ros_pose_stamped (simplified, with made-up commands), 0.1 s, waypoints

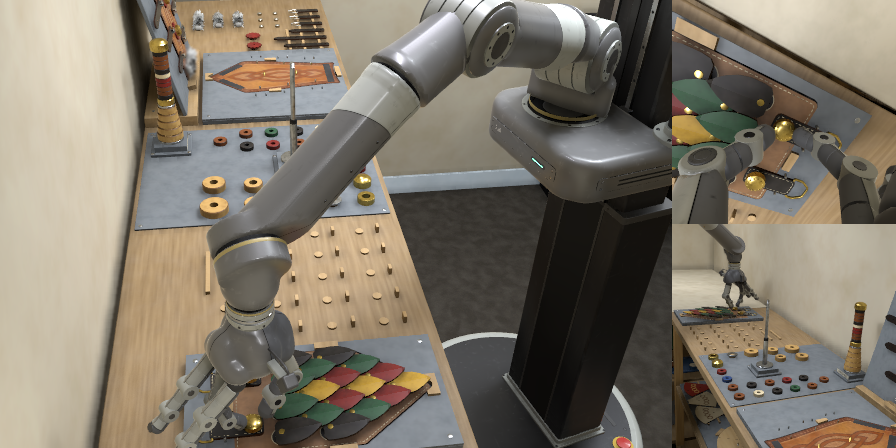R 720 285 52, 4 1 -100, 98 19 4, 18, tips 0 -22 176, 30 125 157, 0 20 178, -30 125 157. Base. Camera 864 953 861, -30 -75 -59, -93 36 2
pose: {position: {x: 0.7197, y: 0.2854, z: 0.0522}, orientation: {x: 0.638, y: 0.770, z: 0.014, w: 0.013}}
gripper: {position: 0.0183}
thumb: {thumb_x: 0.0000, thumb_y: -0.0219, thumb_z: 0.1761}
index: {index_x: 0.0303, index_y: 0.1248, index_z: 0.1567}
middle: {middle_x: 0.0000, middle_y: 0.0197, middle_z: 0.1781}
ring: {ring_x: -0.0303, ring_y: 0.1246, ring_z: 0.1571}
base: {forward: 0.0000, left: 0.0000, turn_left: 0.000}

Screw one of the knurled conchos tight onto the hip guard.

pose: {position: {x: 0.7200, y: 0.2846, z: 0.0529}, orientation: {x: 0.356, y: 0.934, z: 0.018, w: 0.009}}
gripper: {position: 0.0172}
thumb: {thumb_x: 0.0000, thumb_y: -0.0217, thumb_z: 0.1761}
index: {index_x: 0.0303, index_y: 0.1254, index_z: 0.1560}
middle: {middle_x: 0.0000, middle_y: 0.0199, middle_z: 0.1782}
ring: {ring_x: -0.0303, ring_y: 0.1238, ring_z: 0.1577}
base: {forward: -0.0001, left: 0.0000, turn_left: 0.000}
